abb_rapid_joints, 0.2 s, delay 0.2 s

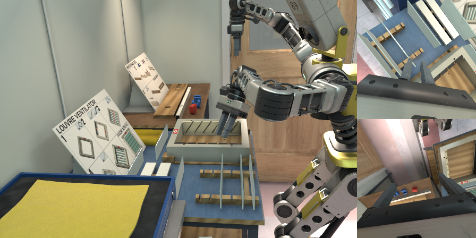R joints 141 52 -107 95 -57 111 -135, 381 -268 346, 0 0 -100, 0 100 0, 110. L joints 104 54 -95 131 75 -105 -60, 393 249 156, 34 36 -87, 73 -69 0, 22. Torso joints 358. Base. Camera 265 1270 609, 25 -90 -36, -97 -24 -6
T_ROB_R: MoveAbsJ [140.7,51.5,-106.9,94.8,-56.7,110.8,-135.2], vmax, fine, tool0;
T_ROB_R: g_MoveTo 110.0;
T_ROB_L: MoveAbsJ [103.9,53.7,-94.8,131.0,74.7,-105.4,-59.8], vmax, fine, tool0;
T_ROB_L: g_MoveTo 21.9;
Set_torso [358.1];
Set_base [0.0,0.0,0.0];

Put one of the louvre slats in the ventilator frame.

T_ROB_R: MoveAbsJ [140.7,51.7,-106.9,94.9,-56.8,110.7,-135.2], vmax, fine, tool0;
T_ROB_L: MoveAbsJ [103.9,53.4,-94.8,130.8,74.8,-105.5,-59.7], vmax, fine, tool0;
Set_base [0.0,0.0,7.7];
